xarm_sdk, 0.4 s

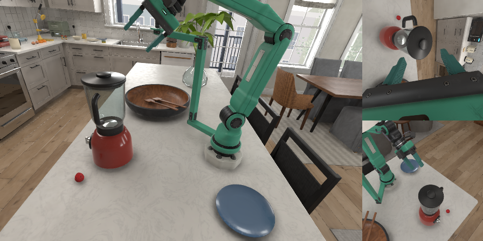R 302 -227 506, 55 -41 -73, 63 -37 69, 76. Camera 664 297 585, -65 -57 -50, -69 72 9
arm.set_servo_cartesian([301.6, -227.0, 505.7, 136.6, 3.1, 56.4])
arm.set_gripper_position(587)

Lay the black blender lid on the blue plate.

arm.set_servo_cartesian([325.4, -259.3, 492.0, 153.4, -14.6, 25.2])
